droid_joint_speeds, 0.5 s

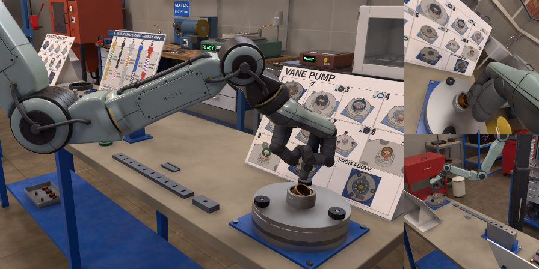R joints -9 22 92 7 -73 -9, 710 147 123, 6 3 -100, 94 33 7, 0, tips 28 54 97, 23 59 149, 8 52 90, -13 48 80. Torso joints 693. Base. Camera 622 -575 430, -14 94 -31, 99 15 0

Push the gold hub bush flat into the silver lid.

[0.13, -0.29, 0.10, 0.38, 0.59, -0.20, 1.00, 0.000, 0.000, 0.000, 0.000, 0.000, 0.000, 0.000, 0.000, 0.000, 0.000, 0.000, 0.000, 0.000, 0.000, 0.000, 0.000]
